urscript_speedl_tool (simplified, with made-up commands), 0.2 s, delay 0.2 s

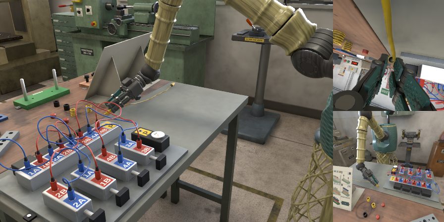R -237 487 1112, -70 46 -55, 61 -1 -79, 14. Camera 548, 0 42 91, 100 1 0

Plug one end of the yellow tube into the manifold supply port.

speedl(in_tool([-0.066, 0.014, -0.022, -0.25, 0.59, -0.25]), a=5)
rq_move(238)
